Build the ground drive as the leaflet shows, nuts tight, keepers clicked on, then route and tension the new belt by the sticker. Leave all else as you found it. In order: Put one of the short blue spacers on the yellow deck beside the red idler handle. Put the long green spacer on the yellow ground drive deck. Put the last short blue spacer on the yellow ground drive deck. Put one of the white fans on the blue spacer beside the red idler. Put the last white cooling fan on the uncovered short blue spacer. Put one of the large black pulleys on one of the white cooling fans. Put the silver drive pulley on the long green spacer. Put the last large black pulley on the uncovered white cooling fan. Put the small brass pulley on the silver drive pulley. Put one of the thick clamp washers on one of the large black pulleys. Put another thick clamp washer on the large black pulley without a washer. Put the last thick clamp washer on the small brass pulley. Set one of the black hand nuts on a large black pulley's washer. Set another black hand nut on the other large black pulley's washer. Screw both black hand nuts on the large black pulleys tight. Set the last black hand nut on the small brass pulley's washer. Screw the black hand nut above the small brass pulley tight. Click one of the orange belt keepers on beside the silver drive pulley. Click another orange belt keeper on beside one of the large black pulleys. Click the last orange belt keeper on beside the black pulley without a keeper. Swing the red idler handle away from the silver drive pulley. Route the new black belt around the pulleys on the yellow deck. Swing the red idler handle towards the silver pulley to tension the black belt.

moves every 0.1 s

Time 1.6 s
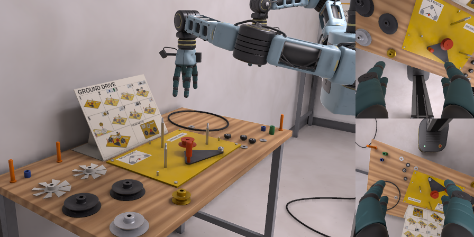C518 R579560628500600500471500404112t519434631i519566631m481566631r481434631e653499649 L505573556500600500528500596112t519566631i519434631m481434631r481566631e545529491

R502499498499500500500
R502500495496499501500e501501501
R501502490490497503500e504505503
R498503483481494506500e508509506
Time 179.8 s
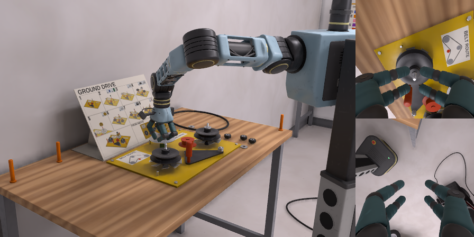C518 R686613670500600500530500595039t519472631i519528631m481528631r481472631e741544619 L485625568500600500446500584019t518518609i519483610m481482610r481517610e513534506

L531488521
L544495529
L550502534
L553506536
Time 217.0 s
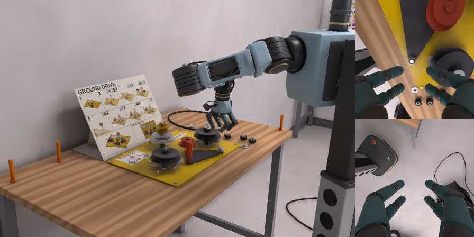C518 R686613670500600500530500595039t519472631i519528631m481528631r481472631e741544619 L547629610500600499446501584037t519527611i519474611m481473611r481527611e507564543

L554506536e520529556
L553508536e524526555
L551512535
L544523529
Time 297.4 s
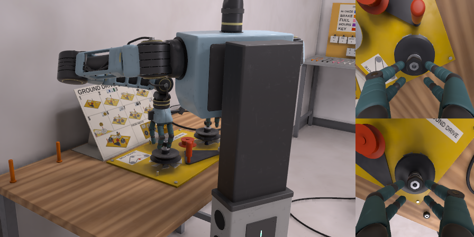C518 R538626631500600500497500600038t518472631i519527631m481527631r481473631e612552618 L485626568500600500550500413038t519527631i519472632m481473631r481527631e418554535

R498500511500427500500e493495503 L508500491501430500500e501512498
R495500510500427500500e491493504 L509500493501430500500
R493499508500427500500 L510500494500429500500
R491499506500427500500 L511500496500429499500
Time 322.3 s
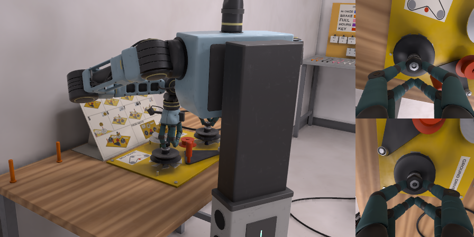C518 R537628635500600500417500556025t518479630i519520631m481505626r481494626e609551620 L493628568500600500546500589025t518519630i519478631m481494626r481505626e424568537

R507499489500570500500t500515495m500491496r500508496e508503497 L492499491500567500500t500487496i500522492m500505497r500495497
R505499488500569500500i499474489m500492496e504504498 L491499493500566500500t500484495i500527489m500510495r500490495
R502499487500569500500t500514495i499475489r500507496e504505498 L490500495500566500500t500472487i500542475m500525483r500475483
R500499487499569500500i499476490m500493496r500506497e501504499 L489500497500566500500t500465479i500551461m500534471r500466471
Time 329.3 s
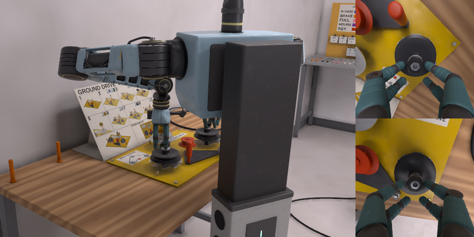C518 R538628628500600500542500591037t518473631i519526631m481519629r481481629e611554618 L484627570500600501503501400036t519526631i519474631m481474631r481526631e419551537

Rt500501500m500507502r500494502
Rr500496501
hold
Ri500499500
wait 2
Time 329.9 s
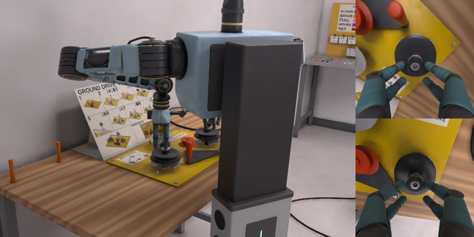C518 R538628628500600500542500591036t518474631i519526631m481525631r481475631e611554618 L484627570500600501503501400036t519526631i519474631m481474631r481526631e419551537

R501492499t500498500i500502500m500503500r500497500e501493501 L500492499t500496499i500506499m500506499r500495499
R504486500500499500500 L496484498499499500500t500484495i500524492m500524492r500476492
R517484504500492500500 L481480496499491500500t500494499i500509498m500509498r500491498
R532489507500483500500 L464480493499482500500t500485495i500522491m500521491r500479492
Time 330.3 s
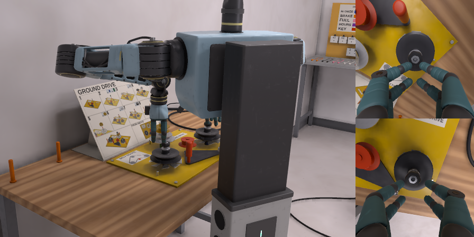C518 R540624629500600500539500592039t518472631i519528631m481528631r481472631e613551618 L482623570500600500506500400013t519516628i519487628m481488627r481512627e418549535

R545495512500476500500 L449483489500474500500t500506503i500491504m500490504r500510504
R553500513500471500500 L441485487500470500500i500489504
R557503515500469500500 L437486486500469500500m500486505r500514505
R559504515500468500500 L436486487500468500500
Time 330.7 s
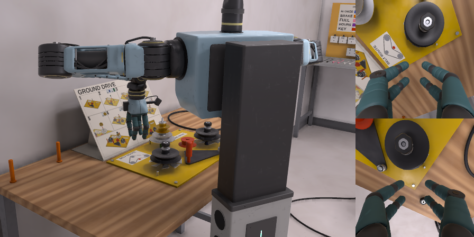C518 R559624634499600500504500600040t518472631i519528631m481528631r481472631e627549611 L461617566501600500541500409026t519522631i519480631m481480631r481520631e412546513

R559504516500468500500 L437487488500469501500t500501500
R559504515501468499500 L441488488499471501500
R556506515501468499500 L452490490499476501500
R552511514501469499500 L465493493499483501500
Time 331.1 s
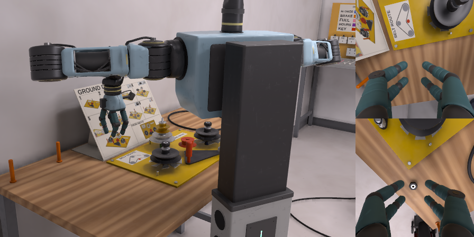C518 R579626639499600500467499594040t518472631i519528631m481528631r481472631e639547600 L442613563501600500568499427028t519522631i519478631m481478631r481521631e412544495

R543522511500476499500 L480496496500490501500
R532531508500484500500 L491498498
R519532505500491500500
R509526502
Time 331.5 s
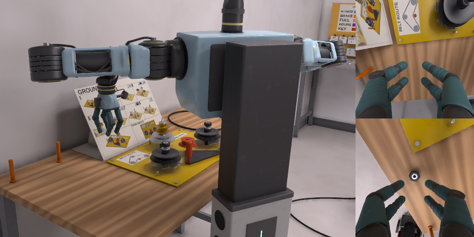C518 R589635642499600500450500586040t518472631i519528631m481528631r481472631e642548596 L438613563500600500573500431028t519522631i519478631m481478631r481521631e413544492

R503516500
hold
hold
hold
hold
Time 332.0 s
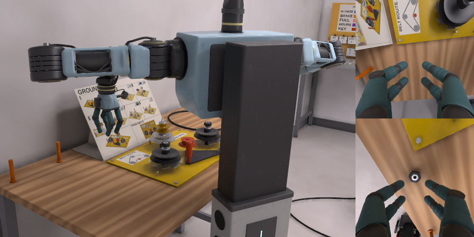C518 R589638642499600500449500586040t518472631i519528631m481528631r481472631e642549597 L438613563500600500573500431028t519522631i519478631m481478631r481521631e413544492

R500501499500498500500
R499503500500495500500
R499505500500490499500
R498507501500486499500
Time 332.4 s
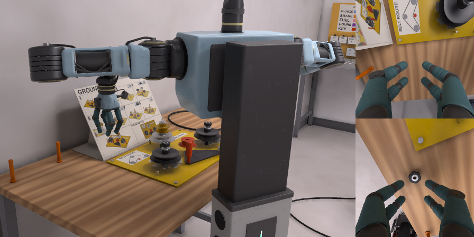C518 R589640642500600500443500582040t518472631i519528631m481528631r481472631e641549598 L438613563500600500573500431028t519522631i519478631m481478631r481521631e413544492

R498509501500482500500e494500507
R497510501500481500500
R498512501500483500500
R498515500500488500500
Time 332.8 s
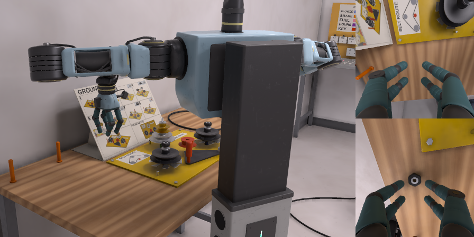C518 R588644643500600500427500568040t518472631i519528631m481528631r481472631e639550600 L438613563500600500573500431028t519522631i519478631m481478631r481521631e413544492

R499518500500493500500
R500518499
R500513499
hold
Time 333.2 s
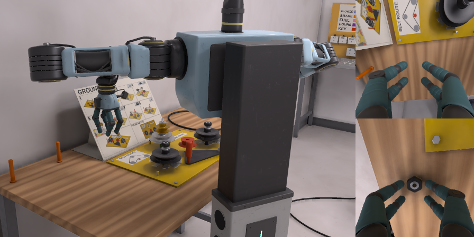C518 R588649643500600499424501565040t518472631i519528631m481528631r481472631e637552602 L438613563500600500573500431028t519522631i519478631m481478631r481521631e413544492

R500502499501500500500
Rt500505500i500496500m500495500r500505500
hold
Ri500496500r500505500
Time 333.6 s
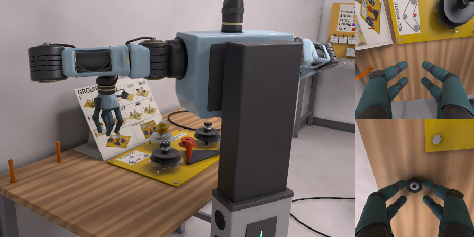C518 R588649643500600500424500565033t518476631i519525631m481524631r481476631e637552602 L438613563500600500573500431028t519522631i519478631m481478631r481521631e413544492

Rt500504500i500496500m500495500r500505500
Rt500504500i500496500m500496500r500505500
Rt500504500i500496500m500496500
Rt500505498i500491497m500492497r500509497
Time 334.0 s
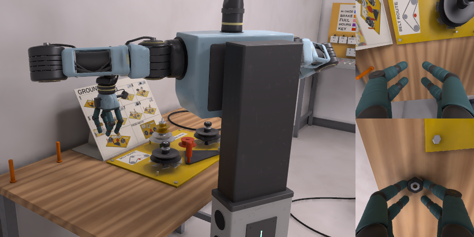C518 R588649643500600500424500565028t518479631i519523631m481520631r481481631e637552602 L438613563500600500573500431028t519522631i519478631m481478631r481521631e413544492

Rt500518493i500472488m500474488r500526488
Rt500528486i500458475m500462476r500538476
Rt500528485i500458474m500468478r500532478
Rt500527487i500460477m500477486r500523485
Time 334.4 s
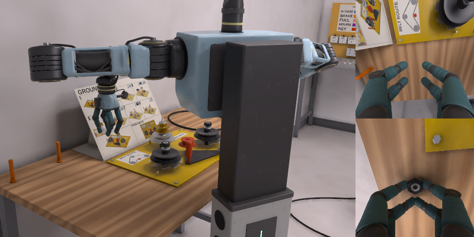C518 R588650643500600500424500565023t518482629i519521630m481505625r481495625e637552602 L438613563500600500573500431028t519522631i519478631m481478631r481521631e413544492

Rt500524490i500462480m500480489r500520488
Rt500522491i500464481m500482490r500519489
Rt500521491i500465482m500483490r500517490
Rt500520492i500468484m500485491r500515491
Rt500517494i500471487m500488494r500513493
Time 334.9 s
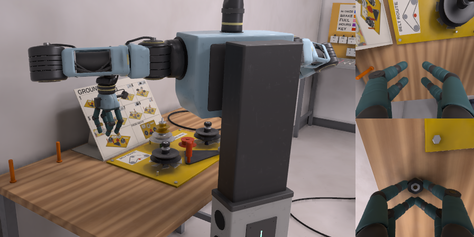C518 R588650643500600500424500565024t518481630i519521631m481505626r481495626e637552602 L438613563500600500573500431028t519522631i519478631m481478631r481521631e413544492

Rt500516495i500473489m500490495r500511495
Rt500515495i500474490m500491496r500509496
Rt500514495i500476491m500493497r500508496
R501495499t500511496i500481493m500497498r500504498
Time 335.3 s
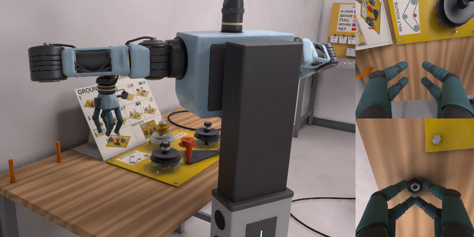C518 R588649643500600500424500565024t518481630i519521631m481506627r481494627e637552602 L438613563500600500573500431028t519522631i519478631m481478631r481521631e413544492

R501488499t500509498i500484495m500499500r500501500
R499475499t500508498i500486495m500501500r500499500
R496460498i500486496m500501501
R489450497500499500500t500507498i500488497m500502501r500498501
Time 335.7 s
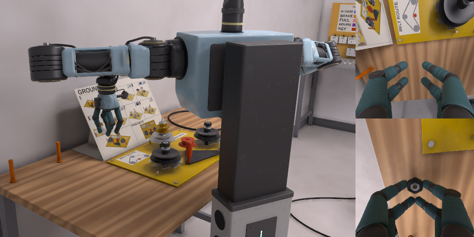C518 R587640643500600500424500565025t518480631i519521631m481508627r481493627e639550600 L438613563500600500573500431028t519522631i519478631m481478631r481521631e413544492

R481447495500496500500i500489497m500503501r500497501
R472452493500490500500
R466460492500480500500t500506499i500490497
R461469491499473500500t500506498i500489496
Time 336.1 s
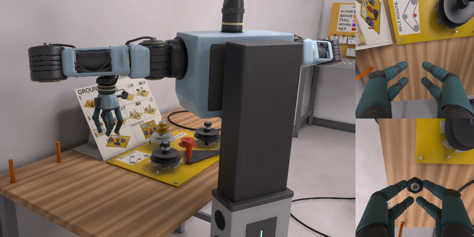C518 R578624641500600501415500553026t518480631i519522631m481510628r481490628e640547600 L438613563500600500573500431028t519522631i519478631m481478631r481521631e413544492

R456477489499469500500t500508498i500487496m500499500r500502500e478496522
R451483488500467500500r500501500
R446487487500467500500i500487496m500498499r500502499
R443489486500467500500m500499500
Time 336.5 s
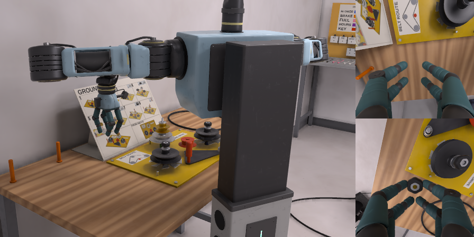C518 R561619638500600500402500517025t518480631i519521631m481509628r481492628e631546608 L438613563500600500573500431028t519522631i519478631m481478631r481521631e413544492

R442489486500467500500t500507498i500489497m500501500r500499500
R442490486500467500500t500506498i500490497m500503501r500497501e455499525
R443490486500467501500i500491497e451496523
R443490486500467501500i500490497e451497519
